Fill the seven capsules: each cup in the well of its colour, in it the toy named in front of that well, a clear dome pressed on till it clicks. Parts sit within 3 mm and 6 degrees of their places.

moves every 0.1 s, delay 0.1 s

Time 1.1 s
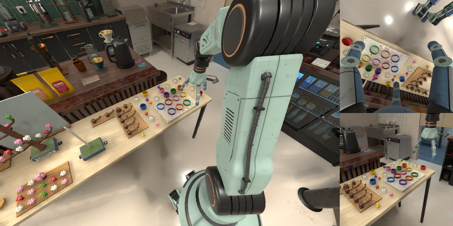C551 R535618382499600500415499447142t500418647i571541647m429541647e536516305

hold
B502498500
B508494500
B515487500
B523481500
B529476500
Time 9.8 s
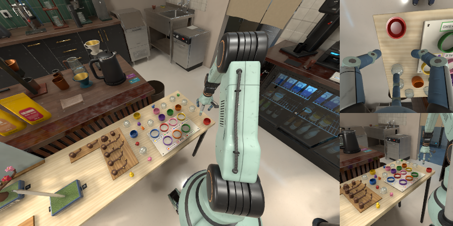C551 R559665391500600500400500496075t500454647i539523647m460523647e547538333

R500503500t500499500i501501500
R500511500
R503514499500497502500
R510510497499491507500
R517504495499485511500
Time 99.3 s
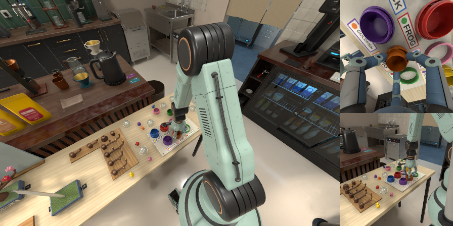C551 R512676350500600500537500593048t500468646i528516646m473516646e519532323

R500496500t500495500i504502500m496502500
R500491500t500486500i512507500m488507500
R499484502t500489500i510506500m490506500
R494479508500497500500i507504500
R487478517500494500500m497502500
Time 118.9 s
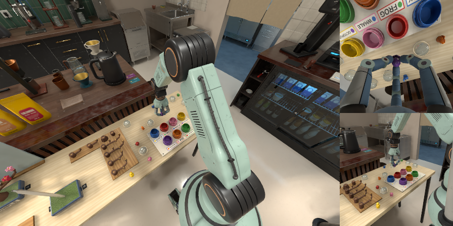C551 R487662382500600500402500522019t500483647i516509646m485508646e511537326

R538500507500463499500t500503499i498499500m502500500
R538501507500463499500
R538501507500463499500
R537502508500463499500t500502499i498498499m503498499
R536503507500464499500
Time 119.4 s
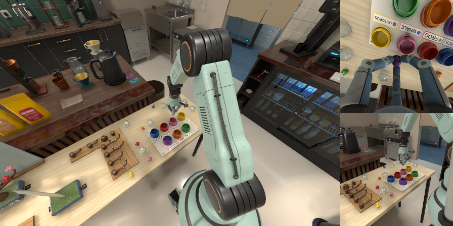C551 R508662386500600500411500454019t500484646i516509647m484509647e521535328

R532506506500467500500
R525508504500473500500
R514506502500484499500
R504502501
Ri497499498
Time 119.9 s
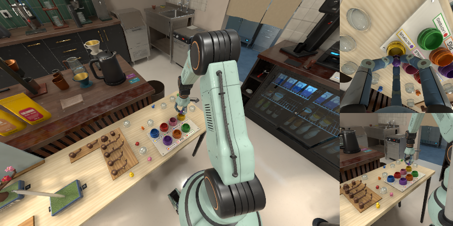C551 R521665388500600500441500420019t500484646i516509647m485509647e527537331

hold
R500502500500500500500
R500511501
R501519502
R501518501
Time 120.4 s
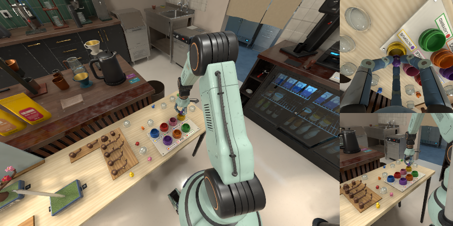C551 R521668388500600500441500420019t500484646i516509646m485509647e527538332

R500512501
R500508500
R500506500
hold
hold
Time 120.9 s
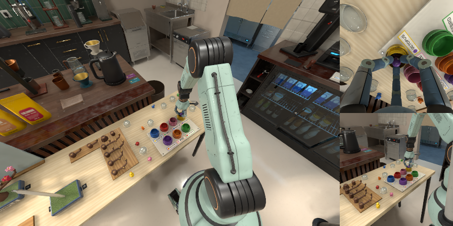C551 R521673389500600500441500420018t500484646i516509646m485509647e527542335

Rt500501500i499499500m502499499
Ri499500500m501500500
Rt500499500i501501500m499501500
Rt500497500i503502500m497502500
Rt500495500i504502500m496502500
hold
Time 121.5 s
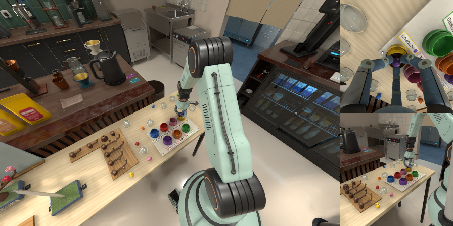C551 R521673389500600500441500420019t500483646i516509646m485509646e527542335

Rm496502501
Rt500496501i504502501
Rt500496501m495503501
Rt500495501i504503501
Rm495503502
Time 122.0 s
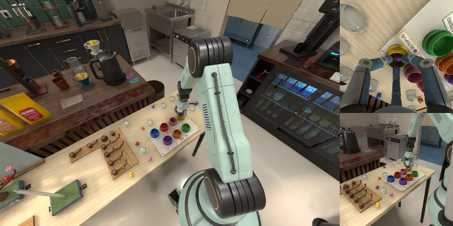C551 R521673389500600500441500420023t500481645i518510645m483509646e527542335

R500501500t500495502i504503502m495503502
R500500500t500495502i504502502
R500499500i504502502m495503502
R500497500t500495502m495503502
R500492500t500498501
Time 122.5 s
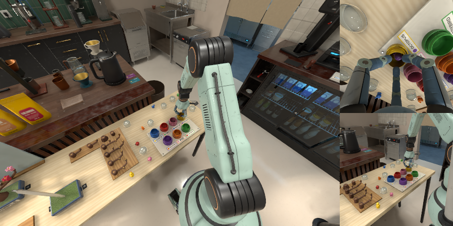C551 R521673388500600500441500420029t500478646i520512646m481511646e527542335

R500486500t500501500i501500500m498501501
R500482500t500502499i498498499m502499499
R500484500i497498499m503498499
R500490500
hold
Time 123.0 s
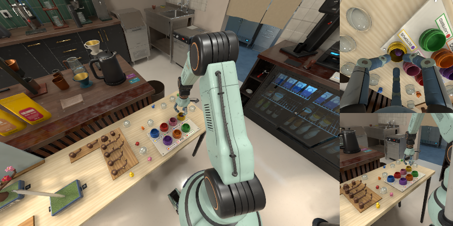C551 R521665388500600500441500420030t500478646i520512646m479512647e528537331

hold
hold
R501502500t500504500i496498500m505497500
R501504499
R500506498t500504500i496498500m505497500
R500506498t500504500i496498500m505497499
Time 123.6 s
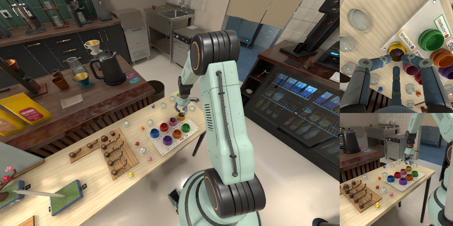C551 R521666388500600500441500420023t500481646i517510646m483510647e528537332

R500506498t500504500i496498500m505497499
R501506498t500504500i496498500m505497500
R501506498t500504500i496498500
R501505499t500504500i496498500m503498500
R500505499t500501500i499499499m501499499
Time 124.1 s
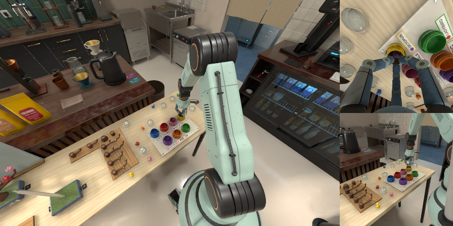C551 R521669387500600500441500420010t500486646i512507647m489506647e528539333

R500506498t500504498i495497497m506497497
R500508499t500502500i498499500m501500500
R500510500t500503499i496498499m504498499
R500508500t500505498i493496496m507496496
R500505500t500499501i501501501m499501501
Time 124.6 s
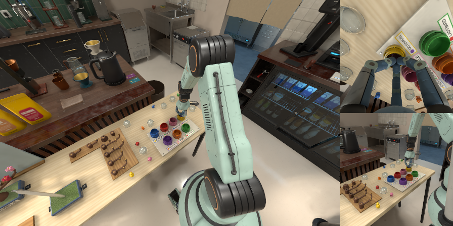C551 R521673387500600500441500420002t500490646i508505646m493504646e527541335

Rt500502499i497498498m503498498
R500501500t500501499i498499499m502499499
R499501501t500500501i501501501m498501501
R499501502
R499500503
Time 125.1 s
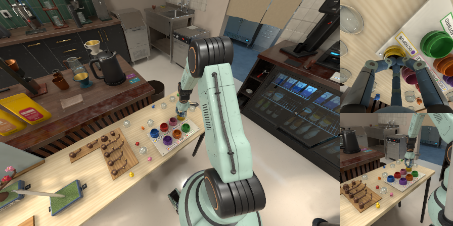C551 R521674387500600500441500420001t500491646i507504645m493504646e527542335

R499500503t500502499i497498499m504498499
Rt500506497i492495496m508496496
R499500501t500505497i494496496
R499496500t500502499i497499498m504498498
R500492500i498499499
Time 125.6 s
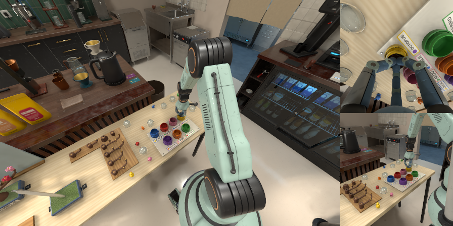C551 R521674388500600500441500420000t500492646i507504645m494504646e527542336

R500485500t500498501i502501501m498501501
R500481500
R500484500i501501501
R501491500
R500494500
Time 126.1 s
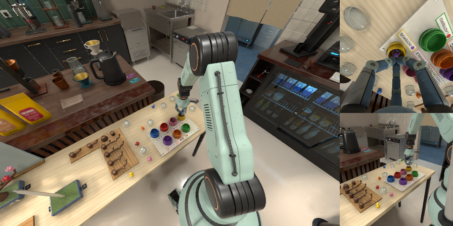C551 R521667388500600500441500420003t500490647i508505646m492504647e527538332

R500495500
hold
R500499500
hold
hold
R496494502500505500500t500494500i505503500m495503500
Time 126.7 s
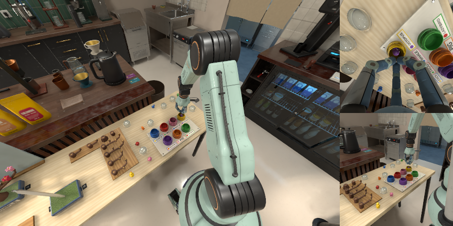C551 R521665388500600500441500420003t500490647i509505647m492504647e528537331

R491490505500512500500t500482500i515509500m484509500
R481491510500521500500t500476500i521512500m478513500
R472495514500529500500
R467497517500534500500
R466499518501536500500
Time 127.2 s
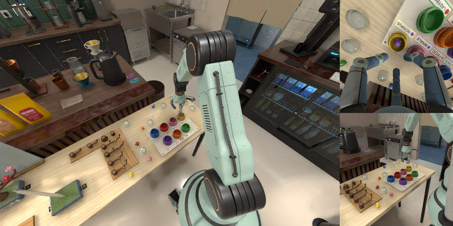C551 R513661392500600500420500441045t500468647i526515647m474515647e524538331

R466499518501537501500
R466500518500537501500
R466500518500537501500
R466501518501537500500
R465501518501537500500
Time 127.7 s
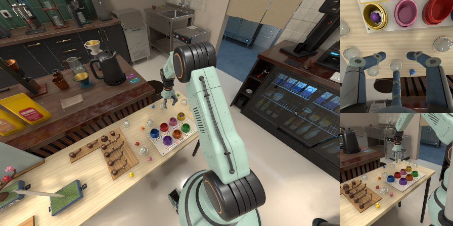C551 R495661402500600500400500505054t500465647i530517647m469518647e516546335

R466501517501537501500
R467503517501537501500
R466505518500537501500
R467508518500537500500
R469512516501536500500
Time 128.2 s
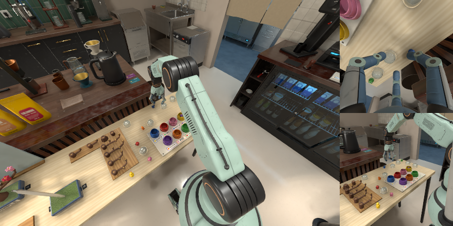C551 R476662411500600500426500567054t500465647i530517647m469518647e507560340

R477517512501532501500
R485519508501526501500
R493513504501516501500
hold
hold
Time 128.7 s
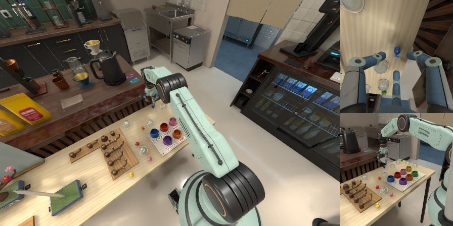C551 R465670417500600500470500595053t500465647i530515647m469518647e501577344

Ri500503500
R500501501t500505500i495500500m504497500
R499507501499504499500i495499500
R499515501499509499500t500505500i495499500m504497500
R500521500500511500500t500505500i495499500m505498500
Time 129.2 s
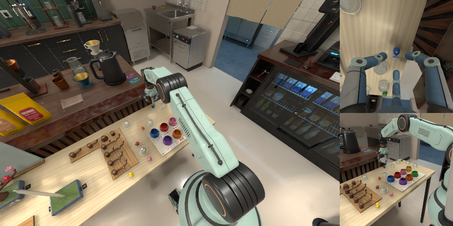C551 R465671417500600500473500596046t500469647i527513647m472516647e501577344

R500523501500511500500t500505500i495500500m505498500
R500520501t500505500i495500500m505498500
R500515500t500505500i495499500m504497500
R500508499t500505500i496498500m504497500
R500505500t500505500i496498500m504497500
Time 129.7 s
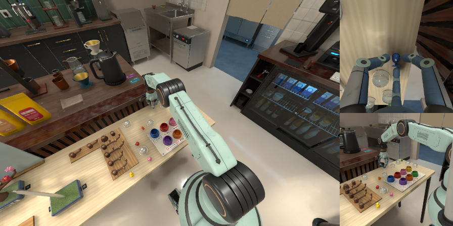C551 R465681417500600500486500599031t500476647i519511646m478513647e501584345

Rt500505500i496498500m505498500
Rt500505500i496498500m505498500
Rt500505500i496498500m505497500
Rt500499500i501500500m505497500
Rt500503499i497498499m502498499
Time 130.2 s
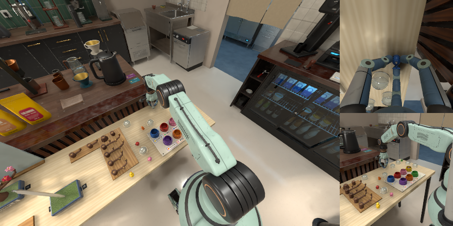C551 R465682417500600500486500599019t500483647i515509647m484509647e501585345

Ri496497498m502498498
Rt500504498m501499498
hold
Rm502499499
Rt500503499i497497498
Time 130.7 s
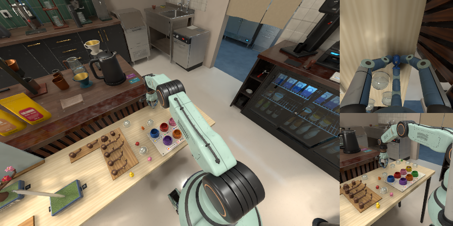C551 R465682417500600500486500599019t500483647i515509647m485509646e501585345

hold
hold
R500494500
R501487499500498500500
R503479498500490500500
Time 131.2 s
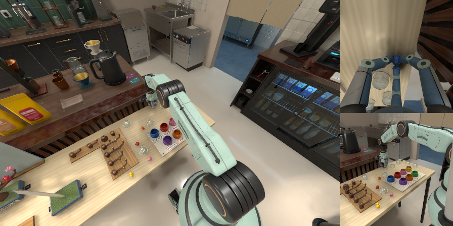C551 R465681417500600500486500599019t500482647i515509647m485509646e501585345

R506474494500482500500
R513471487500475500500
R521472478499471500500
R528477471499468499500
R533485467499466499500
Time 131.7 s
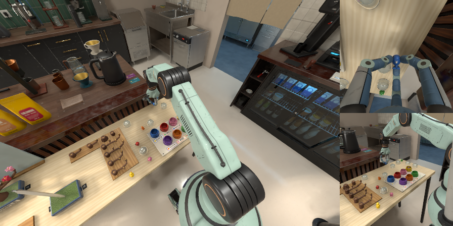C551 R472667410500600500446499584019t500483647i515509647m485509646e506560339

R535492464499465499500
R536497464499465500500
R535499464499466500500
R535500464499466499500
R533501466499468499500i497496499m502500500
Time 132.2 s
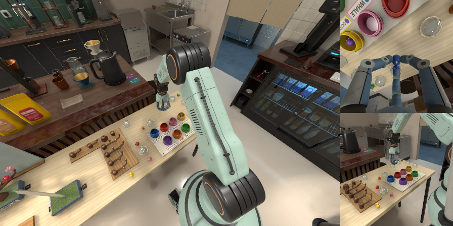C551 R491664390499600501406499535019t500482647i515509647m485509646e514540330

R530503469499470499500
R524505476500475499500
R517506482500481500500
R509504490499489500500
R503501497
